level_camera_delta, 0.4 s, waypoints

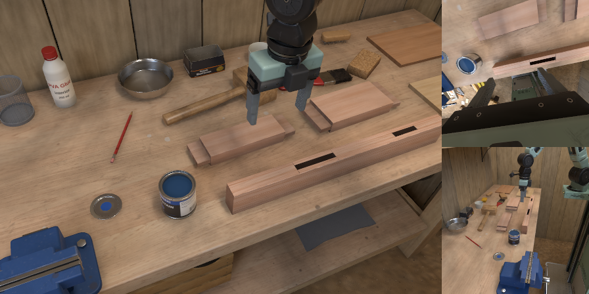R 116 460 518, 0 100 0, 92 0 40, 90. Camera 678, 2 74 68, 100 -3 0

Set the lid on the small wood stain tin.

R356512468500500501500
